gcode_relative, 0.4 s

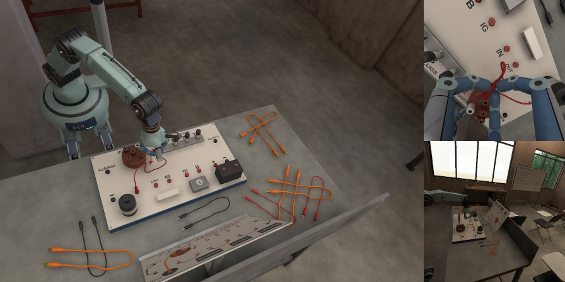R 541 262 136, 12 5 -99, 48 -88 1, 10, tips 0 -15 131, 11 6 131, -10 7 131. Base. Camera 1153 115 1047, -52 32 -79, 40 91 10

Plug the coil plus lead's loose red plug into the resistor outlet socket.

G91 G1 X-3.8 Y6.2 Z-35.2 A0.5 B3.3 C-28.4 S0.0
